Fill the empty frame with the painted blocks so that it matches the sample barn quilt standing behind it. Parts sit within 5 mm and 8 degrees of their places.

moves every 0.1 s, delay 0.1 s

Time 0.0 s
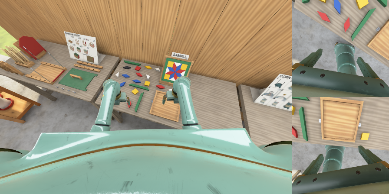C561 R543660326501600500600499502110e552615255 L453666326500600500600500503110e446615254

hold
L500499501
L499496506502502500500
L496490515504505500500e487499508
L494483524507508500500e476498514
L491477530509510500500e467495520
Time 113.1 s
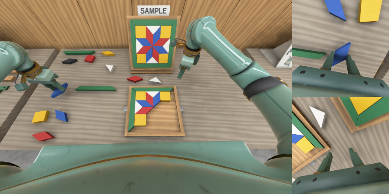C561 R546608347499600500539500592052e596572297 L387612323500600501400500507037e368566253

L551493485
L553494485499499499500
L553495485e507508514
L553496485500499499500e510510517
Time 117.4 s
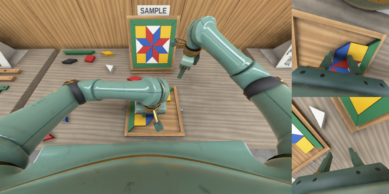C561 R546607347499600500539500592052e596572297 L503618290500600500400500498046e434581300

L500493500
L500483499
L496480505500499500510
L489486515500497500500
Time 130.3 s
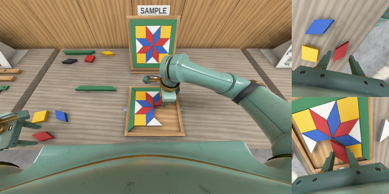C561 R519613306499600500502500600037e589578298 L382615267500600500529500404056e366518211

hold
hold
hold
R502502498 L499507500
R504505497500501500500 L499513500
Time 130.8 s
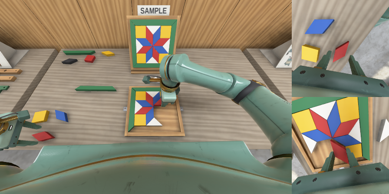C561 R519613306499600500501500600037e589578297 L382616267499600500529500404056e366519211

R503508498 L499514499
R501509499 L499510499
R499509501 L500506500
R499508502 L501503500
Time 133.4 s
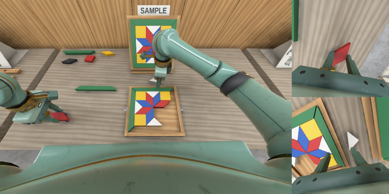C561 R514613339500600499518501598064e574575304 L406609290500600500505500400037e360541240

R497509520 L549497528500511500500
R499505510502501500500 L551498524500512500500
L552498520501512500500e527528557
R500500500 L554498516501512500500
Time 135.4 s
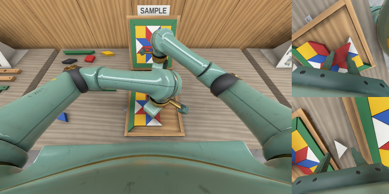C561 R513616347499600500522500598064e570577304 L511612291499600500431500427037e443570305

L503500497
hold
hold
hold
L502502500
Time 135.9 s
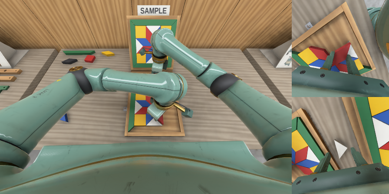C561 R513616347499600500522500598064e570577304 L513612290500600500431500428037e444571305

L504505499500501500500
L503508499
L501510499
L498510500
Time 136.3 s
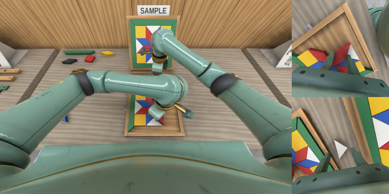C561 R513616347499600500522500598064e570577304 L514615290500600500430500429037e445573304

L497508501
L497506501
L498503500
L499501500
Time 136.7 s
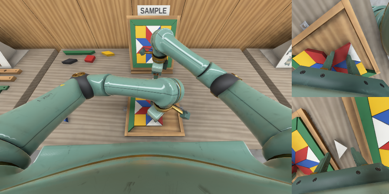C561 R513616347499600500522500598064e570577304 L513618290500600500430500429037e443575303

hold
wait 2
L500500499500500500510
L500500499500500500509
hold
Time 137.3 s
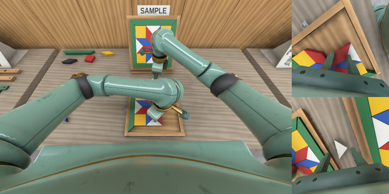C561 R513616347499600500522500598064e570577304 L513618290500600500430500429047e443576303

L500499500
L500493500
L500484500e502489506
L493480501500500500510e495486507
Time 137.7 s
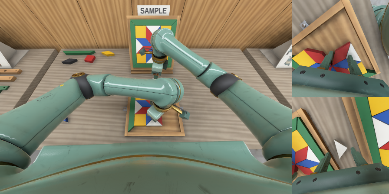C561 R513616347499600500522500598064e570577304 L513616290500600500430500429046e443573304

L481486504500501500500e482490506
L467491508500502500500e467493503
L455492509500503500500e455495500
L448492510500503500500e447495496
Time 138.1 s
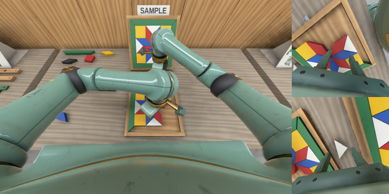C561 R513616347499600500522500598064e570577304 L503611292500600500429500430056e431570305

L446493509500503501500e445496491
L446494508500503501500e445496485
L446495506499504501500e445496480
L445497505499504501500e445497475
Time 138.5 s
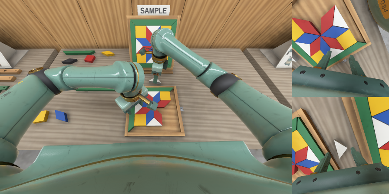C561 R513616347499600500522500598064e570577304 L481608296501600501425501433056e407569299

L444498504500503501500e446498469
L444499503500503501500e448498463
L445500501500503501500e451497458
L445501500500503501500e455495454
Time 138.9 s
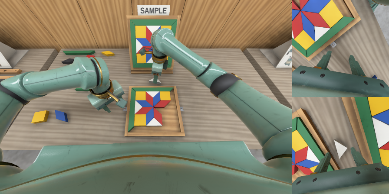C561 R513616347499600500522500598064e571577304 L458607298501600500422501437056e386568284

L445503499500503501500
L445504498500504501500
L445505496500504500500
L445506495500503500500
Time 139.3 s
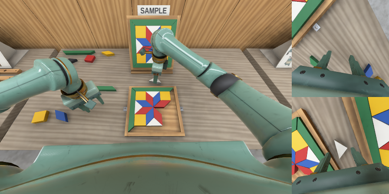C561 R513616347499600500522500598064e571577304 L435608297500600500419500441056e369563262

L445507493500503501500
L446508492500503501500
L447509491500503500500
L451509491500503500500
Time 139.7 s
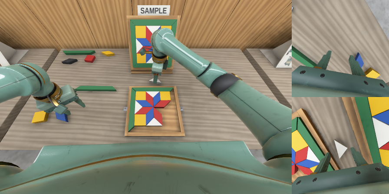C561 R513616347499600500522500598064e571577304 L412611294500600500417500445056e361545241

L457508491500503500500
R500500500 L467506493500503500500
L478504495
L488503497
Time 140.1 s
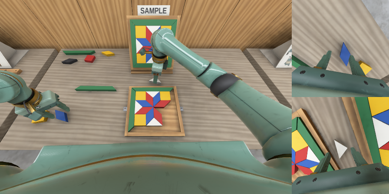C561 R513616347499600500522500598064e570577304 L395615291500600500414500448056e360531234

L495501498
hold
hold
hold
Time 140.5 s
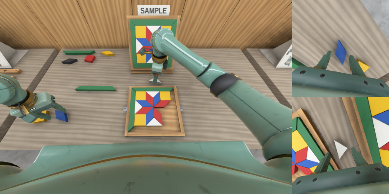C561 R513616347499600500522500598064e570577304 L393615291500600500414500448056e360530233

hold
L499507500
L497513501500501500500
L497514501
L499510500
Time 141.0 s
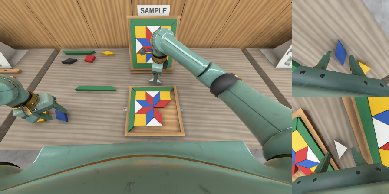C561 R513616347499600500522500598064e570577304 L392619291500600500414500449056e360533234

L501506499
L500503499
L500501500
hold
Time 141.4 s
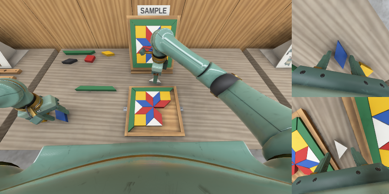C561 R513616347499600500522500598064e570577304 L392621291500600500414500449056e360534235

hold
L500499499500500500460
L500499499500500500460
L500499500500500500460
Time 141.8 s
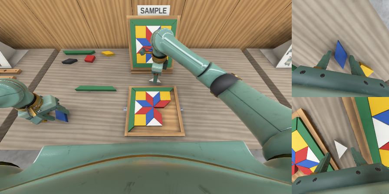C561 R513616347499600500522500598064e570577304 L392621291500600500414500449038e360534235

L500499500500500500490
L500498500501500500490
L500488499501500500490
L502478500
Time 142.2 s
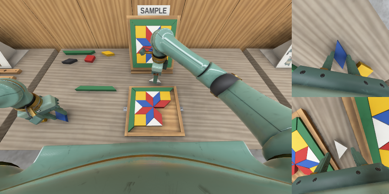C561 R513616347499600500522500598064e571577304 L392619291500600501414500449037e360532234

L512476503500499500500
L525481506
L540487510499498500500
L551491512499497500500
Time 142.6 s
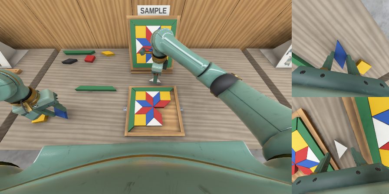C561 R513616347499600500522500598064e570577304 L402611293500600500415500448037e360537237

L557494512500496500500
L558494512500496500500e519560549
L559495510500497500500
L559496509500497501500
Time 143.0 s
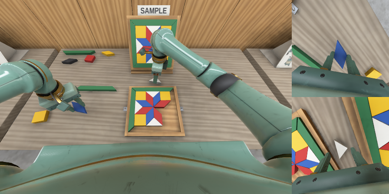C561 R513616347500600500522500598064e570577304 L426609298500600500418500443037e367562257

L559497507500497500500
L558498506500497500500
L558498504500496499500
L559499503501496499500
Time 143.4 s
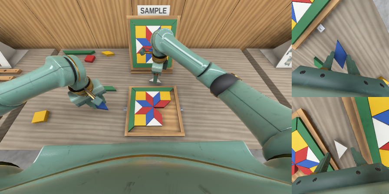C561 R513616347500600500522500598064e570577304 L450608301499600500421499439037e383569281

L559499501501496499500e550506543
L559500499500497499500e553505538
L559501498500497499500e555503532
L559502498500496499500e556502526
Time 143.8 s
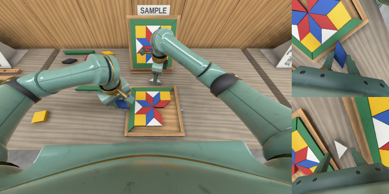C561 R513616347500600500522500598064e570577304 L475608301499600500423500436037e406570297

L559502496500496499500e557502520
L559503494500496499500e557503515
L558504494500496499500e557504509
L557505493500496499500e555505504
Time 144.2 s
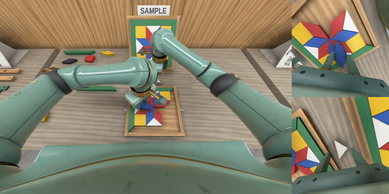C561 R513616347500600500522500598064e570577304 L500610300498600500427499432037e430571305

L551504492500497498500e549504499
L543504492500497498500e540504496
L530503494e528504495
L519503496e517504496
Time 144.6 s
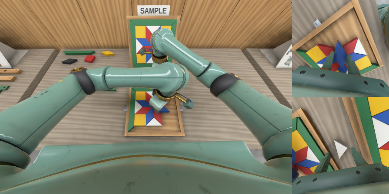C561 R513616347499600500522500598064e570577304 L518612297499600500429500429037e448571304

L509502498500499499500e508503498
hold
hold
hold
hold
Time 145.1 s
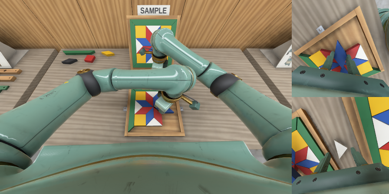C561 R513616347499600500522500598064e570577304 L520612296500600500430500429037e450572304

R499506499 L502501499
R499512498 L503503499
R499514498 L502507499
R499511500 L501509499
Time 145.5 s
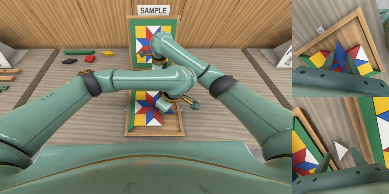C561 R513620346499600500522500598064e570579303 L521614296500600500430500429037e451573303

R500507500 L499510500
L497509501
L497506501
L498503501
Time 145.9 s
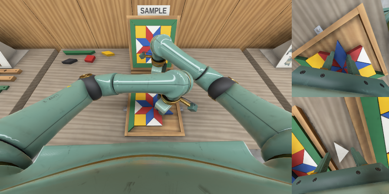C561 R512621346499600500521501598064e569580303 L520617297500600500430500429037e450576302

hold
hold
hold
R500503500500500500460 L500500500500500500510
R500503500500500500460 L500500500500500500509
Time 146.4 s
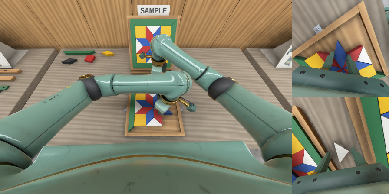C561 R512621346499600499521501598064e569580303 L520618297500600500430500429042e449576302

R500502500501501500460
R500500500501501500463
hold
hold
R500494499 L500494499
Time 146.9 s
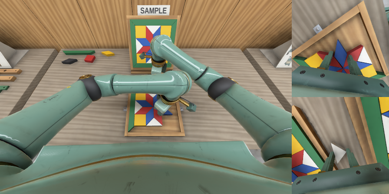C561 R512622346499600499522501597037e569580302 L520618297500600500430500429046e449576302

R500483499 L500484499
R503478499500497500500 L492480500500499500526e494486508
R507482496500492500500 L479486502500496500500e480491507
R510488493500488500500 L463492505500493500500e464493506
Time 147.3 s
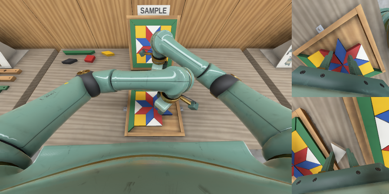C561 R513616346499600500519500598037e572576304 L518612297500600500431500428069e446572304

R514491491500484500500 L451493506500491500500e451492504
R515492489500481500500 L444493505499490500500e444492501
R516494487500480499500e516503494 L442494505499489501500e441492496
R516496486500481499500 L441494504499489501500e441491490
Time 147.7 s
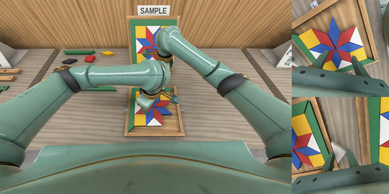C561 R519612342499600500495500600037e579576303 L497609299501600501441501419072e423569305

R515497486500481500500e519498494 L441495503500489501500e441491484
R514498485500481500500e520494496 L441496501500489501500e441493478
R513498484500481500500e518497495 L441497501499489501500e442493472
R512498483500481500500e515501494 L440498501499488501500e444493466
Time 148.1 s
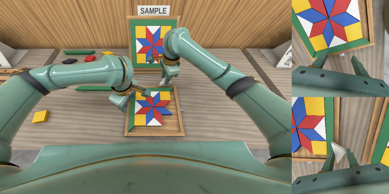C561 R525611336499600500468500595037e587576300 L473607301501600501455501411072e399566296

R510498482500481499500e513503493 L440499499499489501500
R509499481499481499500e513499494 L441500498500489501500
R507499481499481500500e514495495 L441500497500489501500
R507500481500481500500e513497495 L441501496500489501500
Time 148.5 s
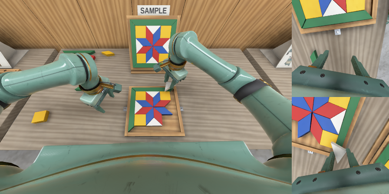C561 R529611329500600500443500582037e593576297 L448607300500600501470501405072e377563277

R505500480500481500500 L441502496499489500500
R503501480500480500500 L441503495499489500500
R501501480500480500500 L441504494500489501500
R499501479500481499500e505498497 L442504493500489501500
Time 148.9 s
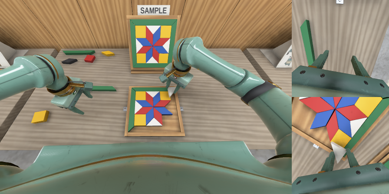C561 R531611321499600500422500562037e596577294 L423608299500600500485500401072e364552253

R498501479500481499500e504496499 L442505492500489500500
R497502481499481500500 L442506491500489500500
R496503481499481500500 L443507491500489500500
R495503481500481500500 L443507490500489501500
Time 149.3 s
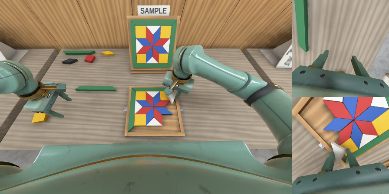C561 R530612312500600499408500538037e597577294 L399610295500600500501500400072e360536235

R494503481500481500500e498502500 L443508489500489501500
R493503482500482500500e498499502 L447508489500490500500
R493502485500485500500 L454507489500491500500
R495502489499488500500 L465506491500493501500
